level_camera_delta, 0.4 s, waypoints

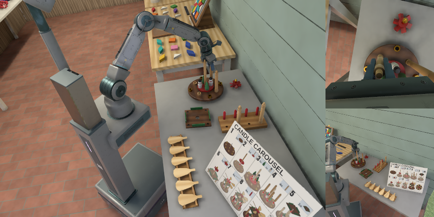R 188 891 1305, 23 97 10, 39 0 -92, 18. Base. Camera 1027, -10 67 73, 99 14 0

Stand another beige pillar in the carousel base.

R499509499500500500483 B500500500
